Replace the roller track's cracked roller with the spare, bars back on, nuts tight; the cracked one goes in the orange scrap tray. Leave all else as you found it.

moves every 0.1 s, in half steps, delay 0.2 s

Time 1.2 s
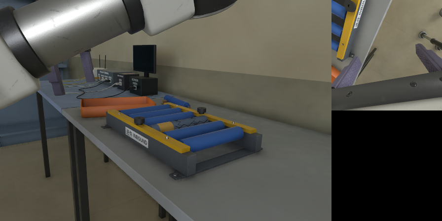C514 R449522385514599508476511404110e509477323

hold
B500502500
B501506500
B503512500
B504518500
B505524500
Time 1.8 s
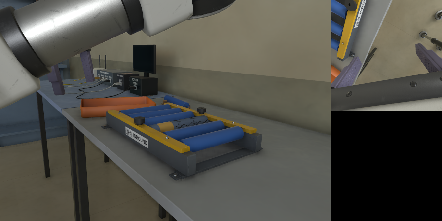C514 R449522387514599508476511404110e509477324

B506529499
B507534499
B508537499
B508540500
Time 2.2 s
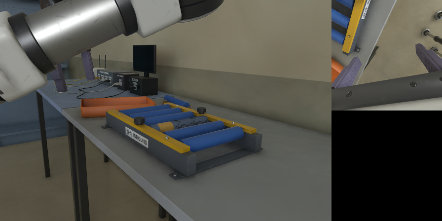C514 R446522397514599508475511404110e506477333

B509541500
B509542500
B509542499
B509542499
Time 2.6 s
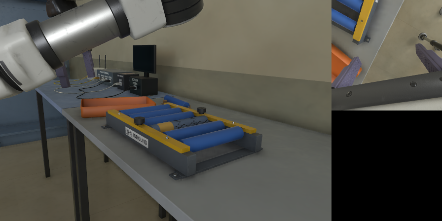C514 R441522414514599508475511404110e502477349

B508540499
B508537500
B507533500
B506529500
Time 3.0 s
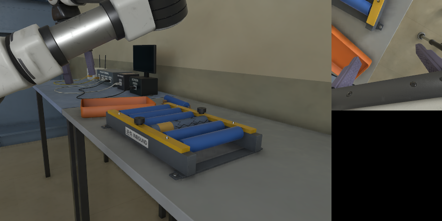C514 R437522431514599508475511404110e497477366

B505525499
B504519499
B503513500
B501507500
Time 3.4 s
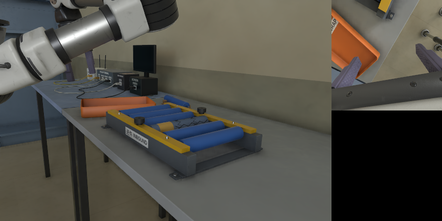C514 R434522443514599508475511404110e494477379

hold
hold
hold
hold
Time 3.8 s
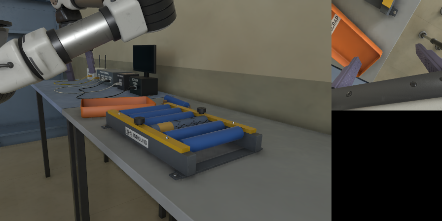C514 R433522445514599508475511404110e493477382

hold
R511502489500502500460
R527506477500506502460
R546510460498510504460
R560514446497514506460
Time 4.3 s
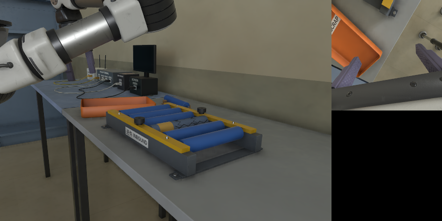C514 R434522444514599508475511404110e493478381

R569516437497516506462e526538400
R573516433497516506500e517534389
R575516431497516506500e501514373
R578516429497516506500e489508370
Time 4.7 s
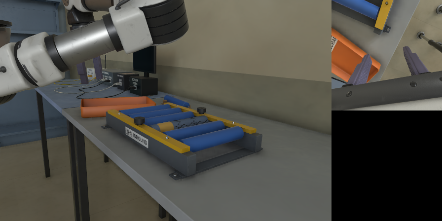C514 R446525434511599506465509407057e499485365

R578516429497518506500e475498373
R577516431497518506500e472510385
R575516431497516506500e471522394
R575516431497516506500e462512404
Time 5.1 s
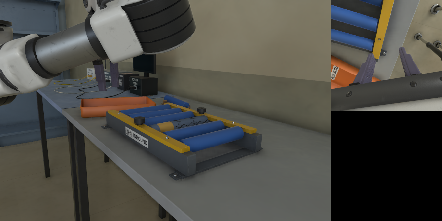C514 R462528420507600503454506412048e497488338

R573516435495516506500e460504416
R564514440495514506500e467514430
R549512455498512504500e477516453
R533508469500508502500e477500468
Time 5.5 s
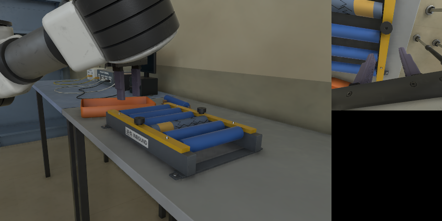C514 R477531405502600501443502418048e489491317

R518504484e484490482
hold
hold
hold
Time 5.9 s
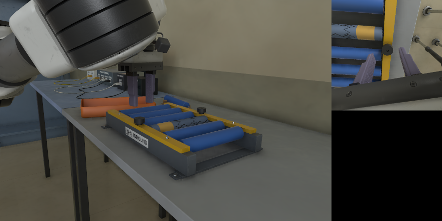C514 R485533398500600500438500421048e484492309

R493510505500506500500
R489524509500510500500
R489538509498512500500
R493544505500514500500
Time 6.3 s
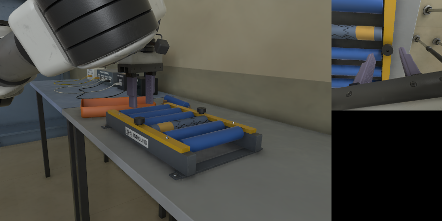C514 R484535399500600500436500423048e484492309

R498540502500510500500
R500530500e500506498
hold
R500504500
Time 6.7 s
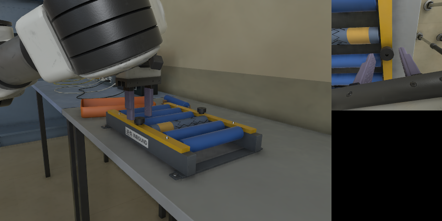C514 R483543400500600500431500428048e486494310

hold
hold
R500500500500544500486
R500500500500588498500e486462497
R500500500502608498500e478450496
